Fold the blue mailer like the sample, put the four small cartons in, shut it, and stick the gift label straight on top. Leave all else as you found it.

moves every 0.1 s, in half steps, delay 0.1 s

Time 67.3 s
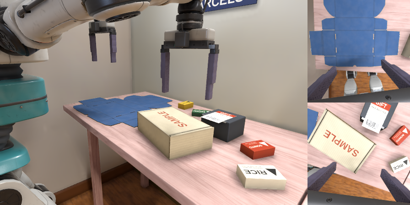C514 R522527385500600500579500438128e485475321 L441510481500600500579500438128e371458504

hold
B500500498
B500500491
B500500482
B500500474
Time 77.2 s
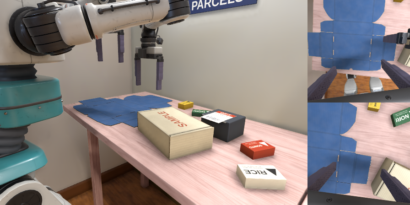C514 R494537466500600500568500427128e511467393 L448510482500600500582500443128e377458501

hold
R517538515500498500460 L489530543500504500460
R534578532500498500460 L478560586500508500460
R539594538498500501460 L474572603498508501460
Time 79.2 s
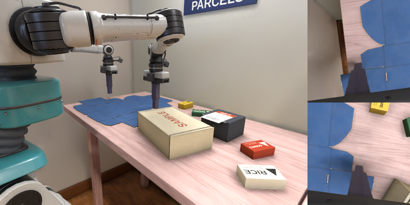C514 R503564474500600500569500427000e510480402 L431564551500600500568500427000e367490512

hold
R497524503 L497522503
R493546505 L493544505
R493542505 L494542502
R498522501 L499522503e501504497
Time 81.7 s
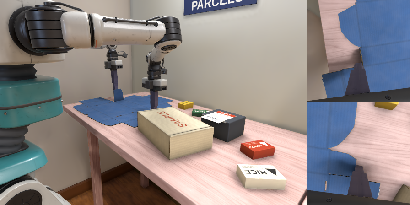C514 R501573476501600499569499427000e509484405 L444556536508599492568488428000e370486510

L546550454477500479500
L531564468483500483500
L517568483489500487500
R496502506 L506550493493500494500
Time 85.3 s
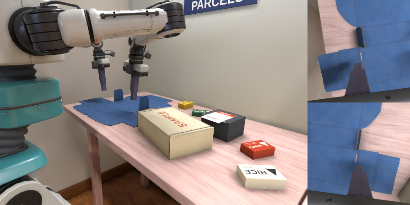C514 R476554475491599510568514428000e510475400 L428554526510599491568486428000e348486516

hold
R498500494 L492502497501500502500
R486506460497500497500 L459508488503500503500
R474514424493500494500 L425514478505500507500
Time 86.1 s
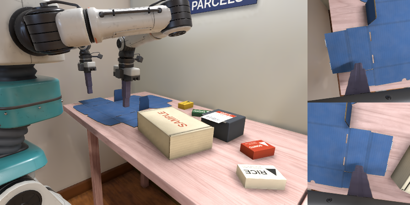C514 R468558454497600505569506427000e513475392 L406558520505600496569494428000e331486516

R474526424493500494500 L425524478505500507500
R480536444494500496500 L442536484502500506500
R489550468 L468552491501500504500
R497560488 L490560496
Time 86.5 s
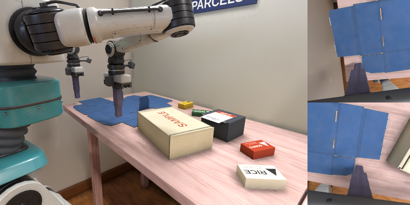C514 R463565439500600501569500427000e514475388 L391565515501600500569500427000e317487513

R499548498 L497548499
R500530500 L501530502
R500512500
R500504500 L500504500
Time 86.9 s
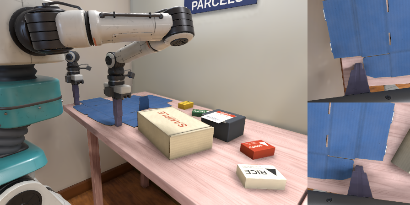C514 R463573438500600500569500427000e514481389 L391573515500600500569500427000e317491513

hold
hold
R496504506 L510502492
R493502509 L516502485
R491502510 L514500486
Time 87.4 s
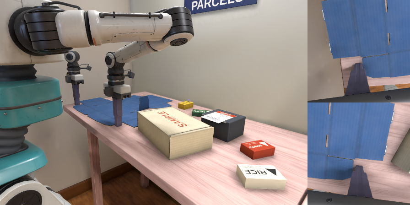C514 R463573439500600500569500427000e514481390 L392573514500600500569500427000e318491513

L509498490
R496502506 L508488493
L509476490
L513466489e505480502
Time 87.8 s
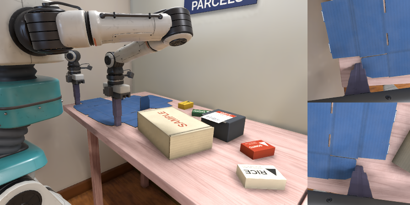C514 R462573439501600499569499427000e514481391 L392572513499600501569501428000e319491513

L516458485
L521452477
L529452469
L539456458493502494500
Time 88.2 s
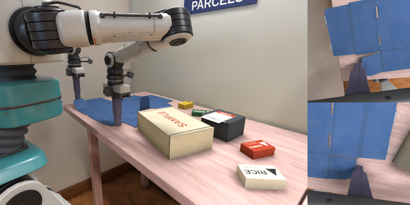C514 R462573439501600499569499427000e514481391 L395562511499600501569502428000e321486514

L548466448487502488500
L554486442483500483500
L557510438479500478500
L552538443476500477500
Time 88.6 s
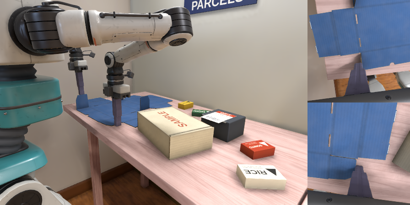C514 R462573439501600500569499427000e514481391 L405555500508599492568489428000e325485515

L544562453477500479500e495542498
L532568468480500482500e494540496
L519566482487500488500e494534496
R496502506 L506548493495500493500
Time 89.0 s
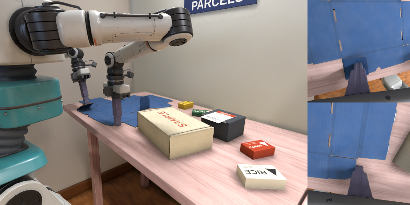C514 R462573439501600500569499427000e514481391 L414568490522595476565468431000e325493515

R495502509 L502526499
L500516500
R493498509
R493488509e496486506
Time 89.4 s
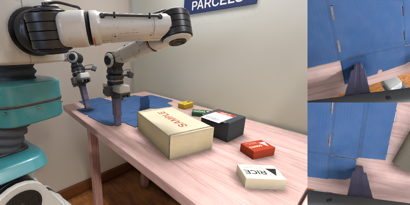C514 R462573439501600499569499427000e514481392 L414571490524594476565466432000e325496514

R491476510e498480501
R488464513
R486456519
R476450527
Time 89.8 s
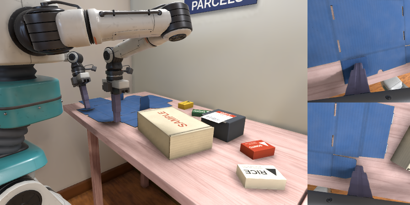C514 R461568440501600499568498427000e513478392 L414571490524594476565466432000e325496514

R469450536
R458458547507498508500
R451470556511498513500
R446488558517500515500
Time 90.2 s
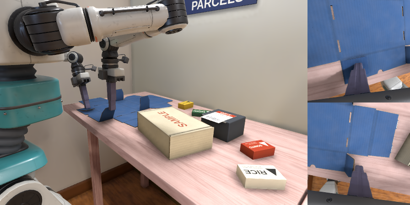C514 R454557447498600502569502428000e511473397 L414571490524594476565466432000e325496514

R446502560523500519500e498514512
R449526557524500523500e503530503
R455548550522500523500
R470564533518500519500
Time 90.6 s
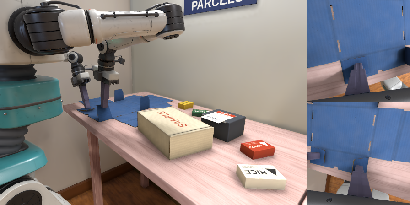C514 R443560459484597517567523430000e510476401 L414571490524594476565466432000e325496514

R486566519513500512500
R495548509507500506500
R501526502 L500514500
hold
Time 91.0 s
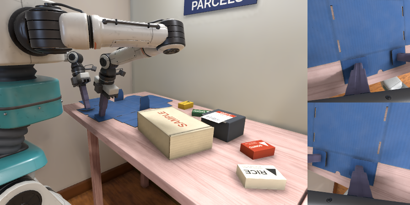C514 R439571463476594525565534432000e511487400 L414571490524594476565466432000e325496514

R504506499 L499506503
R510472492493500494500 L491472510505500507500
R519432484487500488500e496442506 L482432520511500511500
R520406479487500488500e496428500 L480404521513500512500
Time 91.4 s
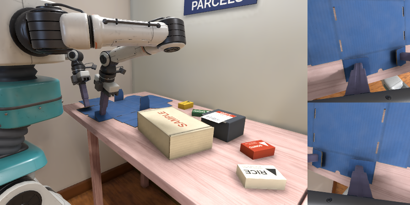C514 R441566462479595522566530431000e511485400 L413567491521595478566470431000e325494514

R519410477487500488500e496436495 L480408521513500512500
R513446484e493460498 L489446511
R505482496497500497500e496486501 L497482503
R500500500
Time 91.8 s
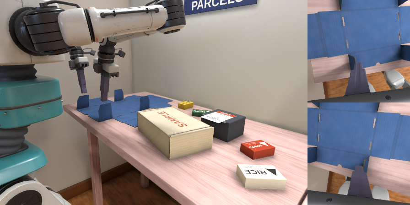C514 R444551458485598515567521429000e510473399 L410551495515598485567479429000e325485515

hold
L500502500
hold
hold
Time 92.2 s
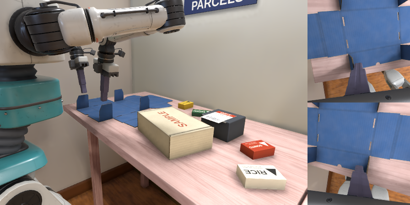C514 R444551458486598515567521429000e510472400 L410551495515598485567479429000e325485515

L500502500
hold
L500502500
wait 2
R478502509 L520500522504524500540
R455504518499500498500 L541498544507548502540
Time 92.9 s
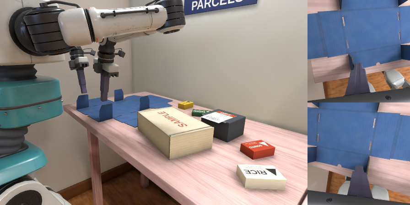C514 R444551458486598515567521429000e510472400 L410551495514598485565479427000e325485515

R447506523 L549498552509558501540
R448506525497500499500 L547498552509558501540
R447506523497500499500 L546498551510556498540e563490501
R449506523499500498500 L549498552510556498540
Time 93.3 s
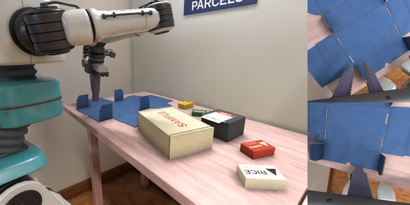C514 R432552463487598513568518429000e503472412 L421551507507599486529484406041e339485516

R448506521499500498500e459492549 L547496554510558498536
R448506521 L549496552510558498500
R449506523499500498500 L549498552510556498500
R449504523 L549498554511556500500
